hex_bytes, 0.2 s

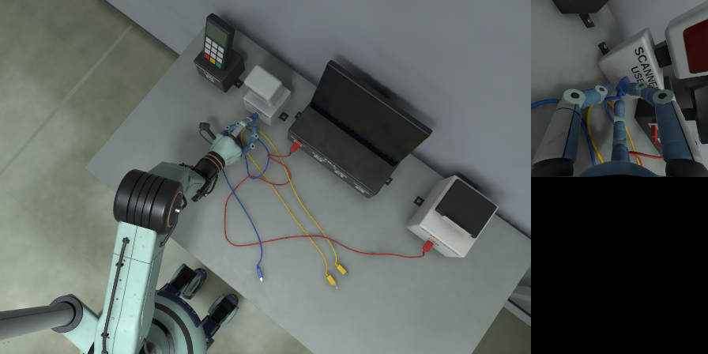R -72 1161 355, 56 35 75, 80 -47 -38, 22, tips 0 -18 147, 17 9 147, -17 10 147. Base. Camera 1199, -2 99 17, 100 2 0

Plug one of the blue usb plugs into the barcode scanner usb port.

7FD7FC805800800800EAE8008278007E17EE8008267EE800800800800
